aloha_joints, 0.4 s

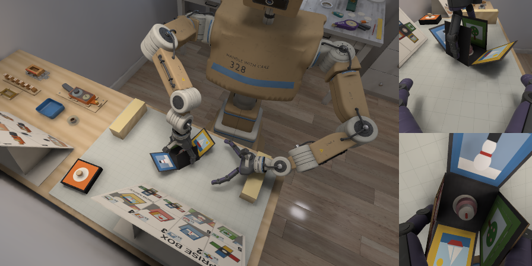R joints 114 8 -128 78 -61 28 -84, 465 -175 41, 0 0 -100, -44 -90 1, 96, tips 0 -57 146, 0 56 147. L joints 76 26 -91 80 -26 25 151, 463 -24 66, 2 -91 -42, -100 -3 0, 126, tips 0 94 133, 0 -92 135. Torso joints 458. Base. Camera 835 12 831, -52 -16 -84, -33 94 2
[1.330, 0.455, -1.580, 1.391, -0.448, 0.443, 2.637, 1.00, 0.000, 0.094, 0.133, 0.000, -0.092, 0.135, 1.985, 0.145, -2.227, 1.359, -1.060, 0.489, -1.472, 0.76, 0.000, -0.057, 0.146, 0.000, 0.056, 0.147, 0.458, 0.000, 0.000, 0.000]

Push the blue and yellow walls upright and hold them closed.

[1.329, 0.455, -1.580, 1.391, -0.447, 0.442, 2.636, 1.00, 0.000, 0.094, 0.133, 0.000, -0.092, 0.134, 2.002, 0.139, -2.259, 1.372, -1.022, 0.505, -2.070, 0.76, 0.000, -0.056, 0.146, 0.000, 0.055, 0.147, 0.458, 0.000, 0.000, 0.000]
